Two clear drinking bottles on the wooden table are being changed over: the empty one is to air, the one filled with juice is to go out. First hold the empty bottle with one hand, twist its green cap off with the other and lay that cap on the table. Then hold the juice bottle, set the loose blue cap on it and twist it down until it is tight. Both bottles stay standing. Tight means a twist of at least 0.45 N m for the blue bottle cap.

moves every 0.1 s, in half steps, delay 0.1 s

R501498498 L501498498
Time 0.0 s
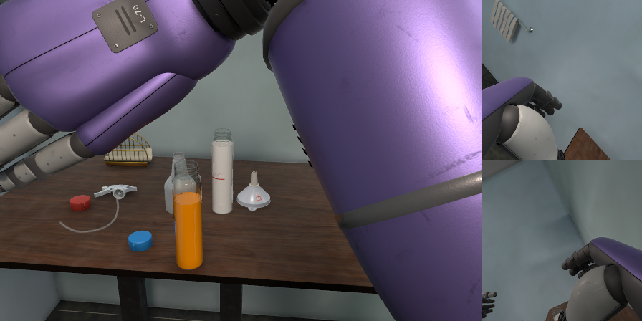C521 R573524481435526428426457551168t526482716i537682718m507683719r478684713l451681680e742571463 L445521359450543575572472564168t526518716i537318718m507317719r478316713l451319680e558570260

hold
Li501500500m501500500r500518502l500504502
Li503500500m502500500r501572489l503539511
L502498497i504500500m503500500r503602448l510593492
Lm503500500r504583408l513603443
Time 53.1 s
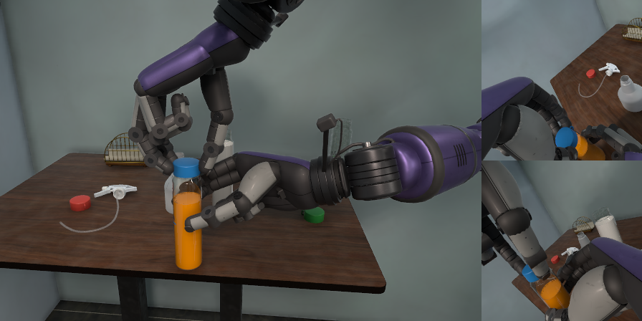C521 R478586402416542467464500593046t527545718i542617719m511618719r482575598l461573589e661555444 L476560402500600497595499470039t527453717i542388719m511388719r482425598l461427589e476450279

L502498497505578499500i497517495
L500498496507572500500e518510413
L500496496508562498500
L501498494508554498500
L500498496505550499500
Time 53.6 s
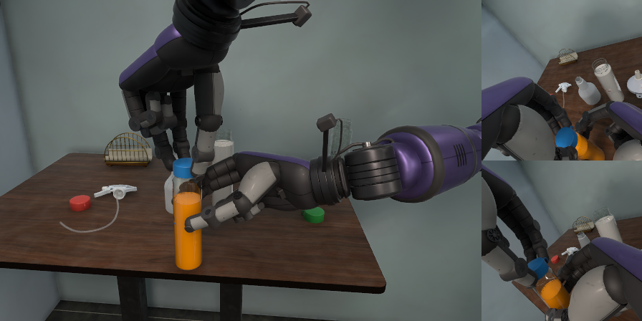C521 R478586402416542467464500593046t527545718i542617719m511618719r482575598l461573589e661555444 L476560402500600497557498418039t527452717i541388719m511388719r482425598l461427589e481451256

L500498496505548499500e504492489
L499498497505544499500
L499496495505540499500e498482511
L499498495503536499500
L499498497503536499500
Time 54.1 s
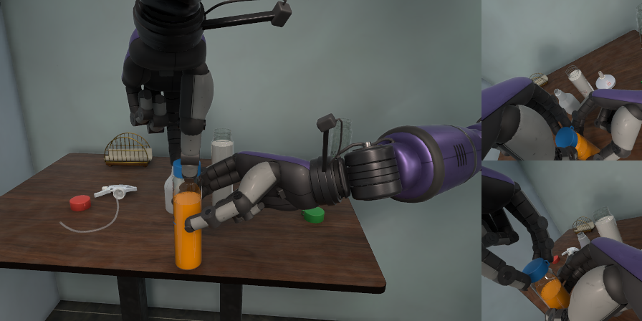C521 R478586402416542467464500593046t527545718i542617719m511618719r482575598l461573589e661555444 L476560401499600499518499402038t527452717i541388719m511387719r482425598l461427589e483448251

L498496499501536498500
L498496499501538498500e487516534
L499496497501538498500e486534531
L501496498503540499500e485538538
L501496498503540499500
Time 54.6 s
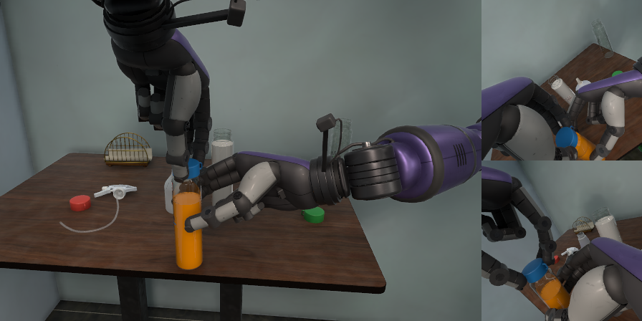C521 R478586402416543467464500593046t527545718i542617719m511618719r482575598l461573589e661555444 L476560401499600500480499402038t527452717i541388719m511387719r482425598l461427589e482453253

L501496498501540498500
L500498500498546499500
L500498500498554499500t501467490m499518493
L502496501498560499500
L503498499498566499500
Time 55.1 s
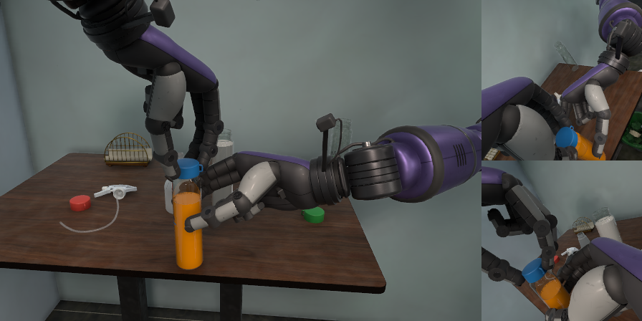C521 R478586402416543467464500593046t527545718i542617719m511618719r482575598l461573589e661555444 L476560401500600501437500422038t527452717i541388719m510387719r482425598l461427589e479457264

L503498499498576499500
L502498501497586501500e481514656
L501498503496594502500
L503498502494600503500e497506679
Rt503536489i497481494 L504498500494602503500
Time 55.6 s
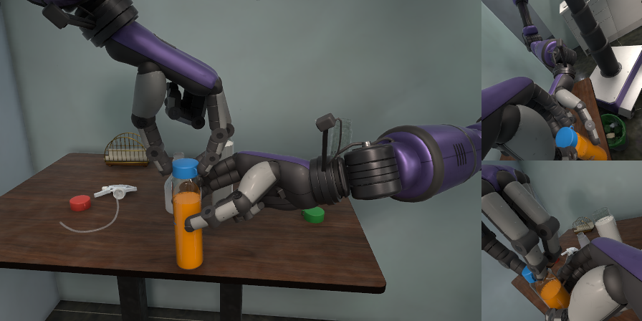C521 R478586402416543467464500593046t527545718i541617719m511618719r482575598l461573589e661554444 L476560401501600503400501493038t526452717i541388719m510387719r482425598l461427589e475460292

L503498502493598505500e513498672
L503498502493584505500e517488649
L503498502493564505500
L502498501494534503500
hold
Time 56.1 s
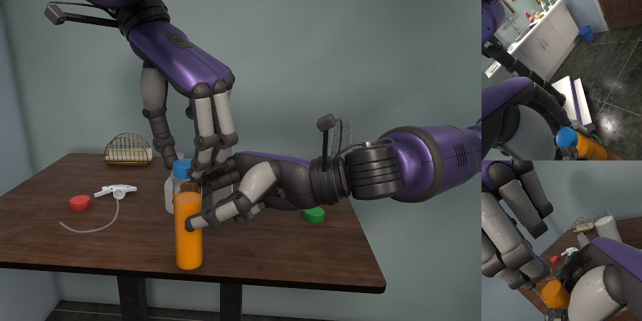C521 R478586403415542468464500593046t528544718i541617719m511617719r482575598l461573589e661555444 L476560402501600502417500556038t530452717i541387719m510389719r482425598l461427589e477457314

L501498498496502502500
hold
Rt501537489 L502498497499506502500t497466490i498518494m500516493
L500498496500528500500e512502555
L502498497500544500500
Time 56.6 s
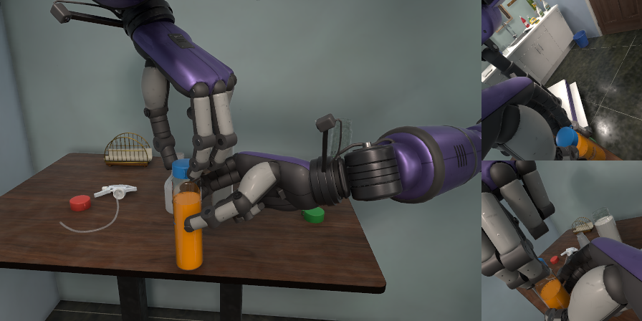C521 R477586402415543468465500594046t528544718i541616719m511616718r482575598l461573589e661555443 L476560401500600500422500562038t531452717i541387719m510389719r482425598l461427589e477456317

Ri498482495m500487497 L503498499499532502500t494466490
L504498498499514502500
Rt499539488 Lt489466489i498519494m500513494
L499498497
L501498498500506500500
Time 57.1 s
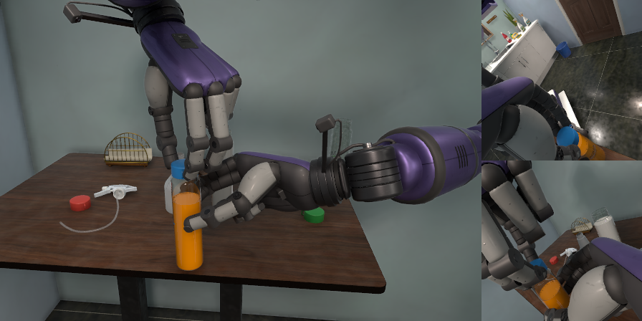C521 R478586402415543469466500594046t529543718i541616718m511615718r482575598l461573589e661555443 L476560402500600501430500572038t534453717i541387719m510391718r482425598l461427589e478456319

L501498498500516500500t488466489
L502498497500522500500
L504498498499516502500
Lt486466489
Rt498539488m500489497 L501498498
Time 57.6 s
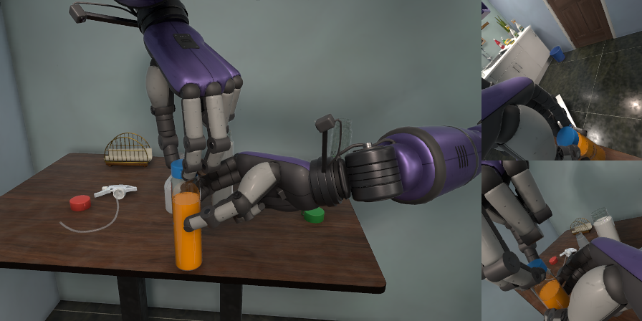C521 R478586403415543469466500594046t529543718i541616718m511615718r482575598l461573589e661555442 L476560402499600500436499577038t533453717i541387719m510391718r482425598l461427589e478455320

hold
Rt498528493i499488497m500492498 Lt493477494i499513497m501509497
Rt499508498i500496499m500498499 Lt497493499i500504499m500503499
Rt500499500i500501500m500501500l500500501 Lt500501500i500499500m500499500l500500501
Rt500498500i500502500m500502500l500500501 Lt499502500i500498500m500498500l500500501
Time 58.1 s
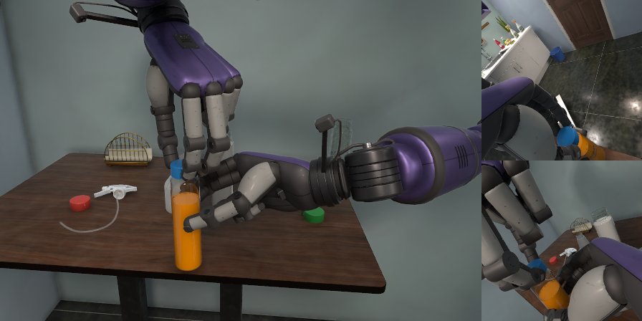C521 R478586403415542469466500594049t529541718i541617719m510616718r482575598l461573589e661555443 L475560401500600500436500577040t535454718i541385719m510390719r482425598l461427589e478455321

Rt500498500i500503500m500504501l501500500 Lt498503500i500497500m500497500l501500500
Rt500497499i500504500m500505500r500499501l501500500 L503498499500504500500t498504500i500496500m500495500r500501501l501500500
Rt499489499i500514500m500514500r500499503l501499503 Lt496512500i500486500m500481500r500503507l500501503
Rt498483499i500519501m500519501r500496511l502495506 Lt495519500i499478499m501476500l501504509
Rt498489500i500514501r500498507l502496510 Lt495514500i500478499m501481500r500502512l501502506
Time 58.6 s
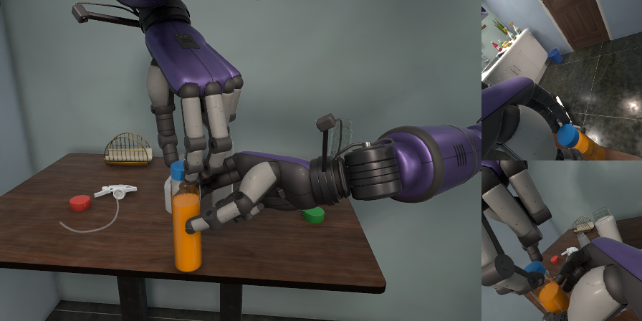C521 R478586402415542467464500593076t528529717i541632719m511631719r482573602l461571593e661555444 L476560402500600500438500579072t530467718i541369719m510370719r482428604l461429593e478455321

Rt499496500r501495507l501499506 Li500491500l502504506
Rr501497506l500500505 Lt498502500i501500501r500501508l502502505
Rr500498505l501500503 Li500504501l502502505
Rr500500503l501500503 Lt499500500i500502500r500500503l501500503
Rr499501503l501500503 Ll500499503
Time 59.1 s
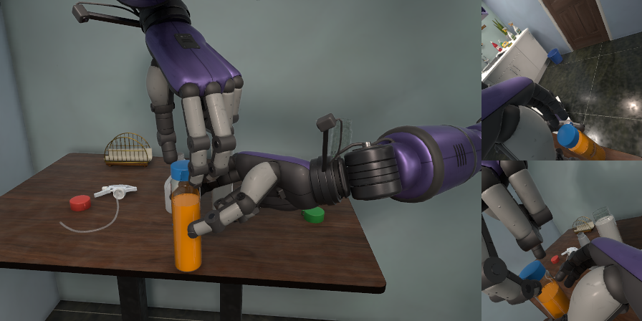C521 R478586402416542467464500593087t527525717i541638720m511638719r483569612l463569602e661555444 L476560402500600500438500579087t527475718i541362720m511362719r483430615l463433602e478455321

hold
Rr500501502
Rl500499501 L502494497
Rr500501501 L502474497
R504498500 L501450498e507484527
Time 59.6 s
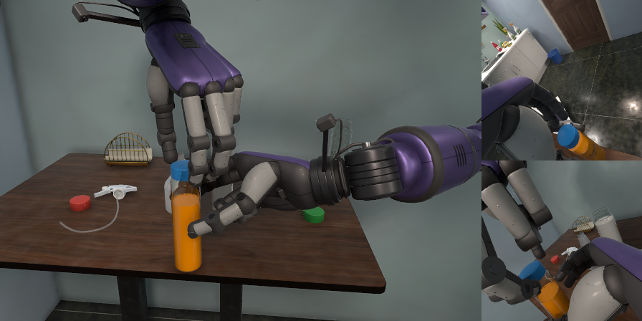C521 R478586402416542467464500593087t527525717i541638720m511638719r483570615l462568604e661555444 L476559401500600500438500579087t527475718i541362719m511362719r483429616l463432604e478455321

R522494506l501500500e502488532 L503430499
R541490513e511488557 L503422499
R552494519e521496559 L502426497
R549490519e530502548 L501434498
R548490517e534504541 L502448497e511474537
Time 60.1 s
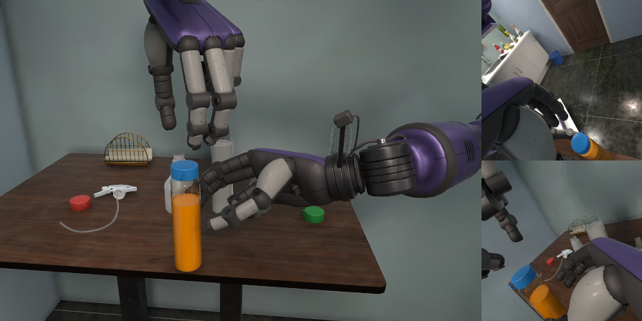C521 R487584406415542468465500593087t527525717i541638720m511638719r483570616l463568605e667555454 L476540402499600501438499579087t527475718i541362719m511362719r483429616l463432604e478446318

R548492517e534504536 L501464498e512470539
R540494514e530506527 L501480498e512484539
R529494510e529512510
R514498504e516510500
Re503502499 L501498498
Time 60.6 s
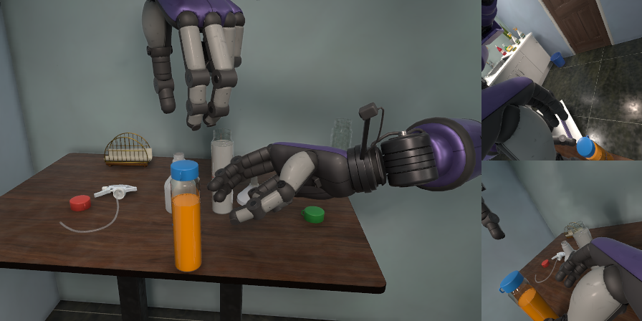C521 R496583410416543467464500593087t527525717i541638720m511638719r483570616l463568605e676558459 L476535401500600500438500579087t527475718i541362719m511362719r483429616l463432604e479440319

hold
R503498499
hold
hold
hold
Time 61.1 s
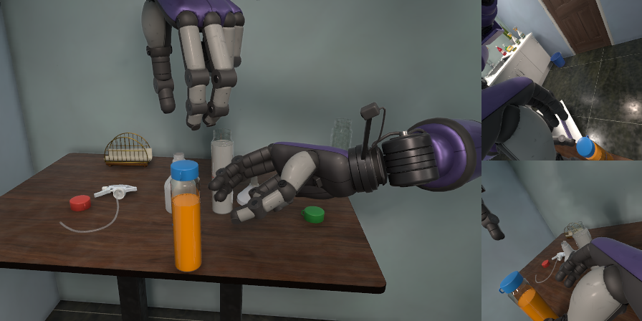C521 R496583410416542467464500593087t527525717i541638720m511638719r483570616l463568605e676558459 L476535401500600500438500579087t527475718i541362719m511362719r483429616l463432604e479440319

hold
hold
hold
hold
hold
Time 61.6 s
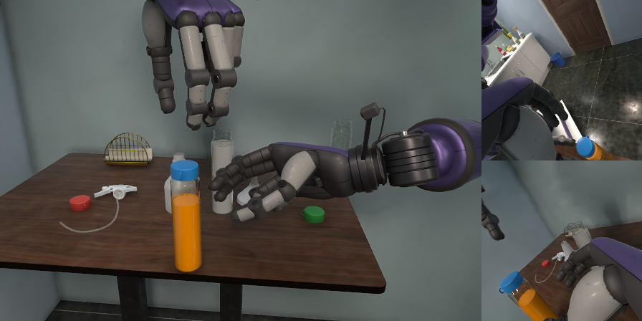C521 R496583410416542467464500593087t527525717i541638720m511638719r483570616l463568605e676558459 L476535401500600500438500579087t527475718i541362719m511362719r483429616l463432604e479440319

hold
hold
hold
hold
hold
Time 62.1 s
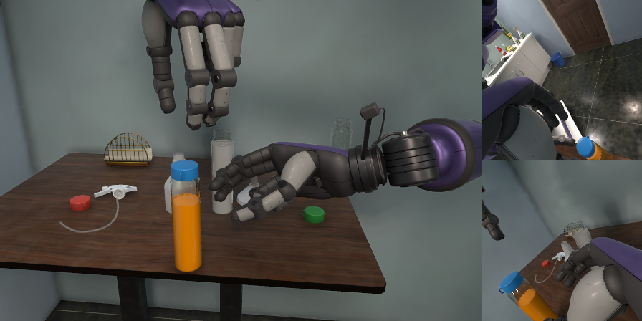C521 R496583410416542467464500593087t527525717i541638720m511638719r483570616l463568605e676558459 L476535401500600500438500579087t527475718i541362719m511362719r483429616l463432604e479440319

done
